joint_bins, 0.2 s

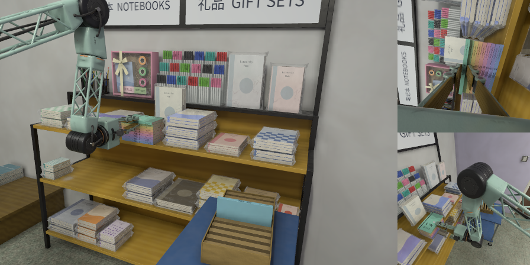R joints -39 63 129 -11 -104 -92, 668 601 280, 64 76 3, 2 2 -100, 21. Torso joints 153. Base. Camera 542 -752 590, 31 91 -26, 95 -31 4

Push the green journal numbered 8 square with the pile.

129 129 134 127 122 126 30 128 128 128 128
